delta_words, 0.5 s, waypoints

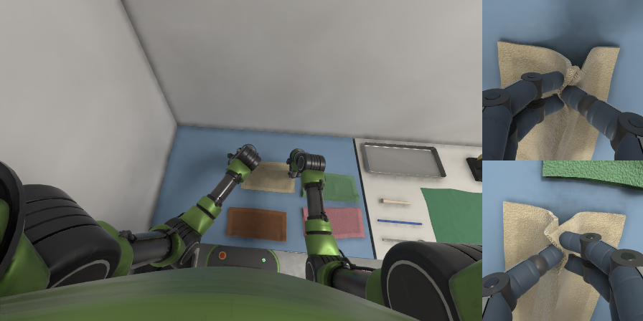R 231 880 390, 0 100 1, 14 1 -99, 0, tips 0 -8 145, 12 6 146, -12 7 146. L 29 881 412, 1 100 1, 8 -1 100, 0, tips 0 8 144, 12 -7 145, -12 -5 146. Base. Head 6 63. Camera 1758, 0 89 45, 100 0 0

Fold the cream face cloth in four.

R right 3 up 65 away 22 tipaway 3 ccw 1t500531480i500475486m500476486 L right 2 up 65 away 22 tipaway 3t500473483i500522488m500523487 B500500500 E501500
